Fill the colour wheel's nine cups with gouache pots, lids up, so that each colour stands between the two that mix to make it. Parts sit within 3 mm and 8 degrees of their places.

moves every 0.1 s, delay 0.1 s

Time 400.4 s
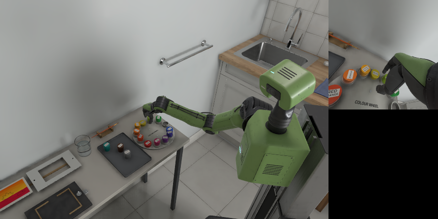C541 R482761529497600506442493581026t515519624i515575626m507543573r490540565e567737495

R467500471501482499500
R466500470501482499500m500500501
R464500469501482499500
R462500468501482499500
R461500466501483500500
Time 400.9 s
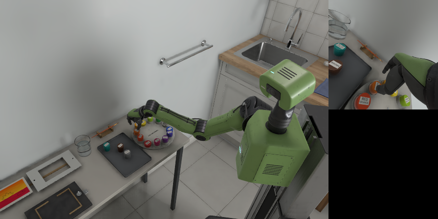C541 R463761513498600507418494556026t515519624i515575626m507543574r490540566e552735483

R460500465501483500500
R460500465501484500500
R460500465501485500500
R463501468501487501500
R469502473500490501500
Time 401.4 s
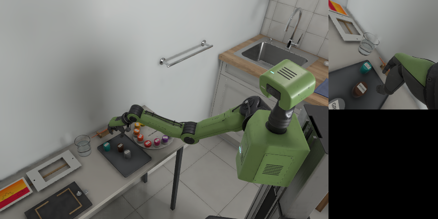C541 R440761495496600509404494529026t515519624i515575626m507543574r490540566e535725471

R479504482500494500500
R488506490500497500500
R495504495
hold
R500500499500500501500
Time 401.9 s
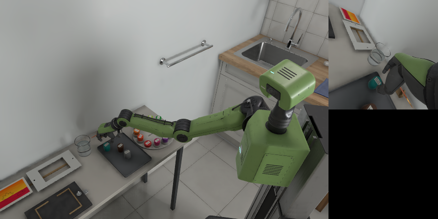C541 R432763488495600508402494520026t515519624i515575626m507543574r490540566e530720468

hold
R500500500
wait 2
R501504500
R501509500
R501513500
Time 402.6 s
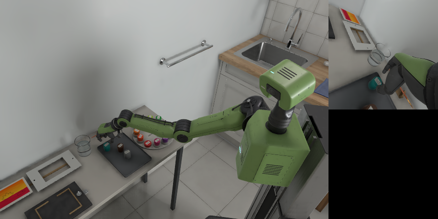C541 R432764488494599508402493520026t515519624i515575626m507543574r490540566e531720468

R501513499t500504500i500495500
R501511499t500505500
R500507500i500494500
Rt500504500i500495500
Rt499500500i500498500
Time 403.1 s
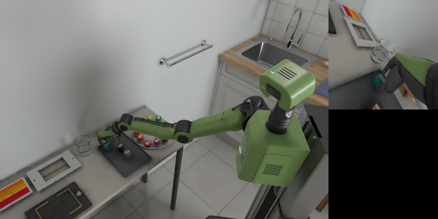C541 R432770488494600508402493520019t515523624i515570626m507543574r490540566e531721468

Rt500505499i501493498m500500499r500500499
Rt501511498i502488497m500500497r500500497
R500499500t502514496i502486496
R500491500t501514497i501488497m500500497r500500497
R501481500t501515497i501487497m500500497r500500497
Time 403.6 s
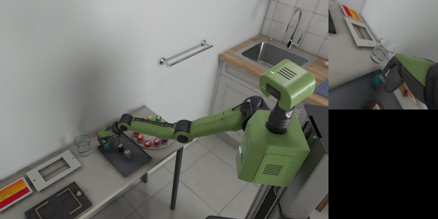C541 R432769488495600508402493520016t515524624i516568625m507543572r490540563e531721468

R504468502500501500500t501514497m500500497
R509461506500503500500m500500497r500500497
R522470515500506500500
R536485523500509499500m500500497r500501497
R542495528500512499500
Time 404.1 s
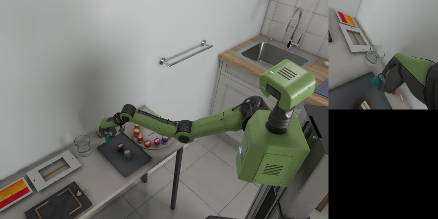C541 R439754492495599509404493527016t516525624i515568625m507543568r490540559e537727472

R543499529500513500500m500500497r500501498
R544501528500514500500
R544501528500515499500m500501498r500501499
R543500529500516499500
R543500530500517500500
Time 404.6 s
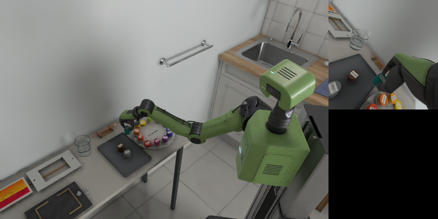C541 R463753507497600509414493551016t516525624i515568625m507544564r490542557e555737484

R543501529500517500500
R541500527500517499500
R538499526500518499500
R535500524500518499500
R532500522500518500500
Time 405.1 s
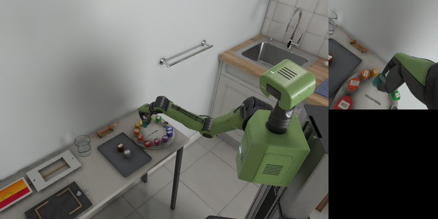C541 R484753520500600510433493574016t516525624i515568625m507544564r490542556e568738494

R530500521500517500500
R529499520500517499500
R527499518500518499500
R525500517500518500500
R524502516500517500500
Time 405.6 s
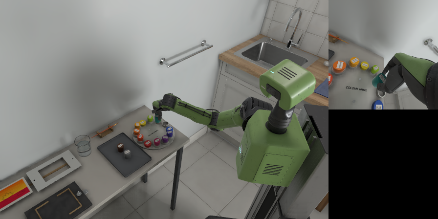C541 R501753531503600509461493592016t516525624i515568625m507544564r490542556e578735504

R521505514500515499500
R518509512500513499500
R512512508500508500500
R506513504
R503509501
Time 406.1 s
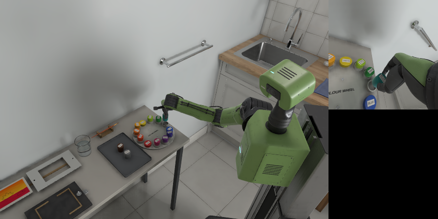C541 R511757538506600508486493599016t516525624i515568625m507544564r490542556e583733507

hold
R500500500
hold
R500500500500499500500
R499505499500497500500
R499510499500496500500
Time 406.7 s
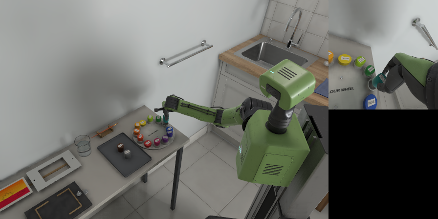C541 R512760538506600508484493598016t516525624i515568625m507544564r490542556e585734507

R499512499500496500500
R499512500500496500500
R500512500500496500500
R500512499500496500500
R500509499
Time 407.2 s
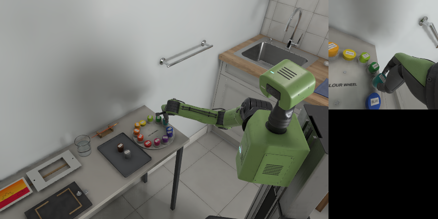C541 R511767538505600508477493597016t516525624i515568625m507544564r490542556e588735506

R500506500500499500500
R500502500500499500500
R500500499
hold
hold
Rt500507499i501493499
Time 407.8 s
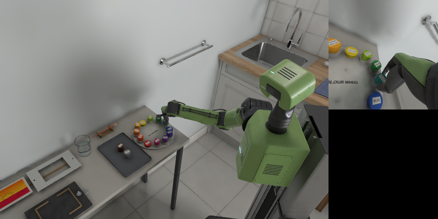C541 R511769538505600508475493597016t516525624i515568625m507544564r490542556e589735506

Rt501500500i500499500
R500499500t500498500i500501500
R500497500t500497500i500502500
R500491500500503500500t500496500i500504500
R500483500500505500500t500496500i500506500m500499503r500499502
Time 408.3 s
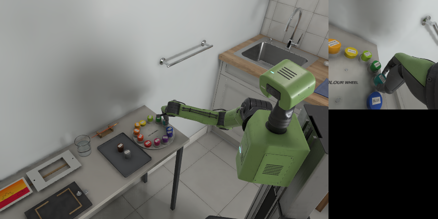C541 R511768538505600508476493597020t515522624i515570626m507544564r490542556e589735506

R499471498500508501500i500504500m500500506r500499505
R498461494500508501500m500499507r500498506
R495461483499502502500m500500506r500499506
R493466474499494503500m499500505r500499505
R492479469499488503500
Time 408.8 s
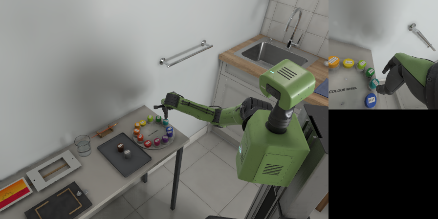C541 R509749531502600508482493598026t515518624i515575626m507543572r490540564e581733507

R491491468499485502500r500500502
R491498469499483501500m500500501
R490500470499483501500
R491500473499485501500
R493500477500487501500
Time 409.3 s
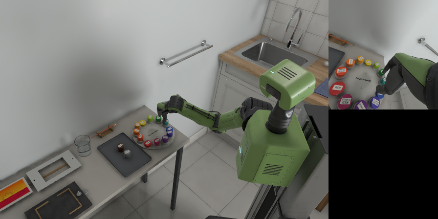C541 R504746516498600506456493590026t515518624i515575626m506543574r490540566e580737501

R494500482500490501500
R496500488500494500500
R498500494500497500500
R499500498500499500500
hold
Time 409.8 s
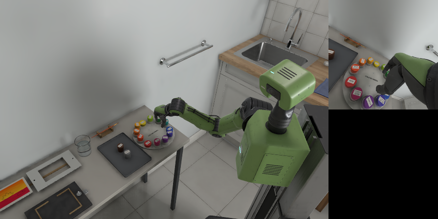C541 R502746509496600506444493583026t515518624i515575626m506543574r490540566e579740497

hold
hold
hold
hold
hold
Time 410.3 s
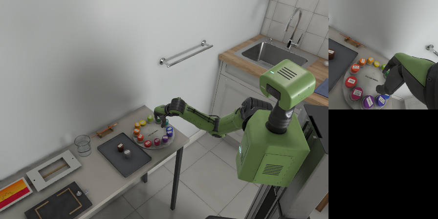C541 R502746509496600506445493583026t515518624i515575626m506543574r490540566e579740497

hold
hold
hold
hold
hold
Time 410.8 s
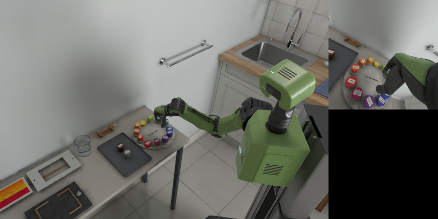C541 R502746509496600506445493583026t515518624i515575626m506543574r490540566e579740497

done
